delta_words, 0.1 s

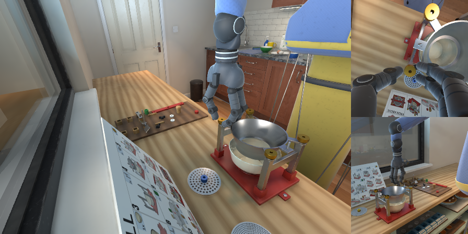R 134 279 477, 1 100 0, 65 0 -76, 28, tips 0 -26 176, 15 24 178, -15 24 178. Base. Camera 455, -3 49 87, 100 6 0

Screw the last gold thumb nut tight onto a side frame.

R left 1 near 1 ccw 23 open 1t500500500i500500500m500500500 B500500500
